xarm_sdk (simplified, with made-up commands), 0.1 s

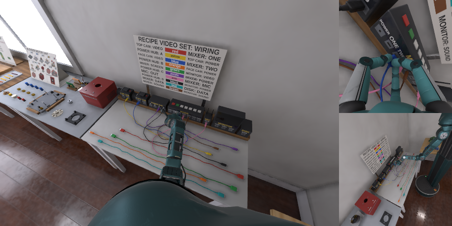R 636 -254 80, 66 -56 -51, -38 -82 42, 8, tips 0 -18 152, -1 -1 145, -15 9 152. Base. Head -18 50. Camera 102 -23 794, 62 -20 -76, -30 -95 0
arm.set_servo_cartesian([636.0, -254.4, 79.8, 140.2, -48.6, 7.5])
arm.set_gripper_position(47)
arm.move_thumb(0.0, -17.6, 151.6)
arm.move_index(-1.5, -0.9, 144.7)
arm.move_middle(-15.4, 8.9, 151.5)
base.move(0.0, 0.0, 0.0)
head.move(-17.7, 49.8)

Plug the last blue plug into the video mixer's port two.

arm.set_servo_cartesian([641.4, -260.4, 78.3, 140.1, -48.7, 7.7])
arm.set_gripper_position(0)
arm.move_thumb(0.0, 2.4, 141.1)
arm.move_index(-11.5, -6.9, 136.7)
arm.move_middle(9.1, -5.1, 135.5)
base.move(0.2, 0.0, 0.0)
